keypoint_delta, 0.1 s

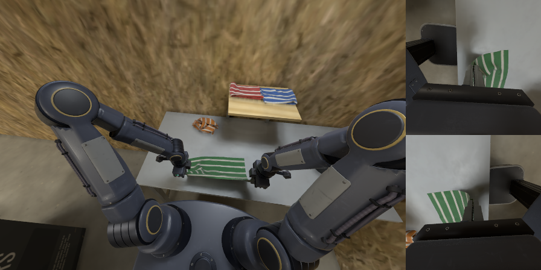R 248 666 231, -4 100 3, -14 3 -99, 2. L -95 666 279, 5 100 3, 14 -3 99, 2. Base. Head 8 52. Camera 791, 0 79 61, 100 0 0

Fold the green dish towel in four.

R497515480500499501500499492 L497515481498502492499501501 B500500500 E499500
